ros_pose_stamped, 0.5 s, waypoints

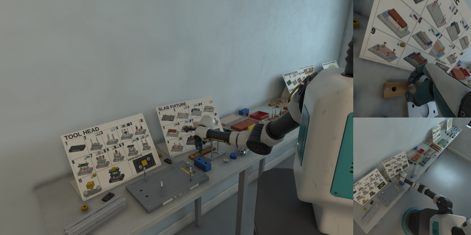R 475 -622 40, 0 0 -100, 48 -88 0, 28, tips 15 26 124, 24 68 125, 6 69 125, -10 40 66, -21 39 59. Base. Camera 149 485 664, 36 -87 -35, -93 -37 -4
pose: {position: {x: 0.4748, y: -0.6223, z: 0.0404}, orientation: {x: -0.968, y: -0.249, z: 0.002, w: 0.001}}
gripper: {position: 0.0278}
thumb: {thumb_x: 0.0154, thumb_y: 0.0255, thumb_z: 0.1243}
index: {index_x: 0.0240, index_y: 0.0680, index_z: 0.1253}
middle: {middle_x: 0.0060, middle_y: 0.0686, middle_z: 0.1251}
ring: {ring_x: -0.0097, ring_y: 0.0401, ring_z: 0.0657}
little: {little_x: -0.0215, little_y: 0.0390, little_z: 0.0592}
base: {forward: 0.0000, left: 0.0000, turn_left: 0.000}

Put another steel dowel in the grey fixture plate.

pose: {position: {x: 0.4750, y: -0.6223, z: 0.0402}, orientation: {x: -0.968, y: -0.249, z: 0.001, w: 0.000}}
gripper: {position: 0.0173}
thumb: {thumb_x: 0.0154, thumb_y: 0.0305, thumb_z: 0.1243}
index: {index_x: 0.0240, index_y: 0.0631, index_z: 0.1253}
middle: {middle_x: 0.0060, middle_y: 0.0636, middle_z: 0.1251}
ring: {ring_x: -0.0097, ring_y: 0.0401, ring_z: 0.0658}
little: {little_x: -0.0213, little_y: 0.0390, little_z: 0.0593}
base: {forward: -0.0001, left: 0.0001, turn_left: 0.000}
